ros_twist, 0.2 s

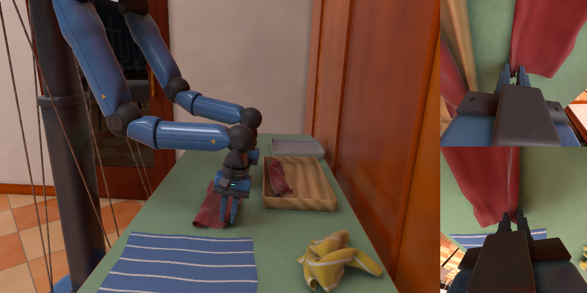R 485 -262 29, -14 0 -99, 99 0 -14, 18. L 503 -8 29, -14 0 -99, -99 0 14, 18. Base. Camera 568 -1043 468, -12 95 -29, 99 13 -1

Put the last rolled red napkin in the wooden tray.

right_twist: {linear: {x: 0.012, y: -0.006, z: 0.072}, angular: {x: 0.00, y: 0.00, z: 0.00}}
right_gripper: {position: 0.026}
left_twist: {linear: {x: 0.013, y: 0.005, z: 0.073}, angular: {x: 0.00, y: 0.00, z: 0.00}}
left_gripper: {position: 0.026}
cmd_vel: {linear: {x: 0.000, y: 0.000}, angular: {z: 0.00}}
